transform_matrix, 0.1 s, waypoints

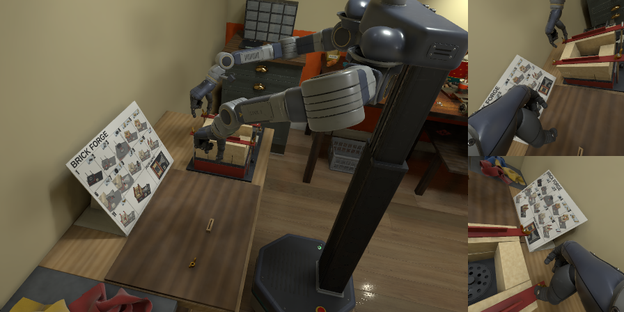R 601 -132 192, -1 4 -100, 71 70 2, 31, tips 14 14 124, 15 77 126, 6 43 74, -10 40 66, -22 39 60. L 461 221 254, 0 0 -100, -76 65 0, 28, tips 14 -17 124, 15 -77 125, 6 -43 74, -10 -40 66, -21 -39 59. Base. Camera 279 982 832, 12 -80 -59, -98 -20 8
right matrix: -0.703 0.711 -0.014 0.601 0.710 0.703 0.042 -0.132 0.039 0.020 -0.999 0.192; gripper: 0.031; thumb: 0.014 0.014 0.124; index: 0.015 0.077 0.126; middle: 0.006 0.043 0.074; ring: -0.010 0.040 0.066; little: -0.022 0.039 0.060
left matrix: -0.646 -0.763 0.002 0.461 -0.763 0.646 0.001 0.221 -0.002 -0.001 -1.000 0.254; gripper: 0.028; thumb: 0.014 -0.017 0.124; index: 0.015 -0.077 0.125; middle: 0.006 -0.043 0.074; ring: -0.010 -0.040 0.066; little: -0.021 -0.039 0.059
base: 0.000 0.000 0.000

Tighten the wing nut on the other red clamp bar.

right matrix: -0.704 0.711 -0.007 0.605 0.710 0.703 0.035 -0.127 0.030 0.020 -0.999 0.192; gripper: 0.027; thumb: 0.015 0.017 0.124; index: 0.015 0.077 0.125; middle: 0.006 0.044 0.074; little: -0.021 0.040 0.059
left matrix: -0.648 -0.762 0.000 0.461 -0.762 0.648 0.003 0.221 -0.002 0.002 -1.000 0.254; gripper: 0.029; thumb: 0.014 -0.016 0.124; index: 0.015 -0.078 0.125; little: -0.021 -0.039 0.060
